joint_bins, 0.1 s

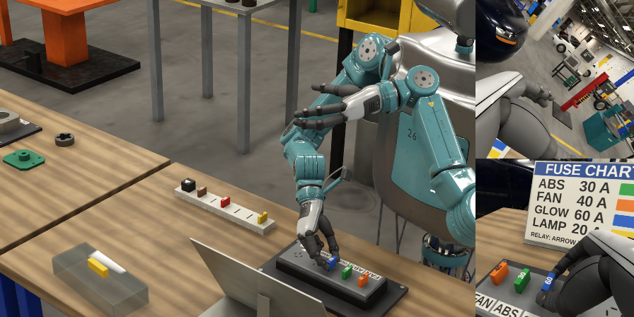R joints 30 29 -47 115 37 -53 55, 431 5 70, -12 64 -76, 97 24 4, 11, tips 17 30 124, 15 67 125, 7 45 62. L joints 74 12 -53 131 10 -96 146, 475 -43 442, 51 -85 -10, -84 -52 15, 96, tips 15 12 123, 21 -106 124, 4 -106 125. Torso joints 339. Base. Camera 1403 937 1035, -54 -70 -47, -79 61 0

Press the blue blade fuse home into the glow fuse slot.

129 127 128 129 128 126 129 0 128 114 132 126 140 132 128 127 129 128 128 128 128 128 128 128 255 128 128 128 128 128 128 128 128 128 128 128 128 128
